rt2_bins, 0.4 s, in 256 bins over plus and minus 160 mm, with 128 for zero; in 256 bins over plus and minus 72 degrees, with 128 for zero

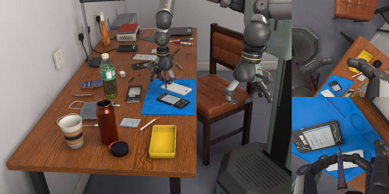R 495 -237 68, -4 -2 -100, 28 -96 0, 5, tips 0 -13 129, 23 81 144, 0 10 131, -23 81 144. L 473 287 217, 18 1 -98, 98 -2 18, 26, tips 0 23 129, 23 -102 129, 0 -21 131, -23 -102 129. Base. Camera 1066 995 770, -30 -81 -49, -92 39 -8

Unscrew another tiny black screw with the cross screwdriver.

0 126 129 128 128 128 37 255 128 128 128 128 128 128 128 128 128 128 128 128 128 128 128 128 128 128 201 128 128 128 128 128 128 128 128 128 128 128 128 128 128 128
